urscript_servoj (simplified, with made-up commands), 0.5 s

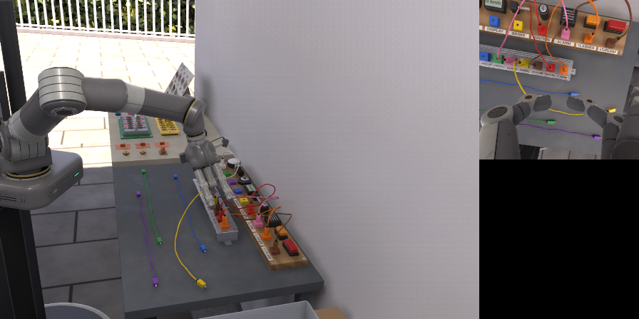R joints 42 55 80 110 133 -68 -43, 599 159 195, 20 13 -97, 56 -83 1, 24, tips 0 -25 158, 30 124 157, 0 23 160, -30 125 157. Torso joints 772. Base. Camera 910 -1108 863, -15 91 -39, 98 19 6
servoj([0.7315, 0.9533, 1.3934, 1.9235, 2.3259, -1.1952, -0.7492])
rq_move(214)
set_thumb([0.000, -0.025, 0.158])
set_index([0.030, 0.124, 0.157])
set_middle([0.000, 0.023, 0.160])
set_ring([-0.030, 0.125, 0.157])
set_torso([0.772])
set_base([0.000, 0.000, 0.0000])

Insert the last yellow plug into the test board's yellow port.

servoj([0.7331, 1.1308, 1.4261, 1.7250, 2.4756, -1.6264, -1.3977])
set_ring([-0.030, 0.124, 0.157])
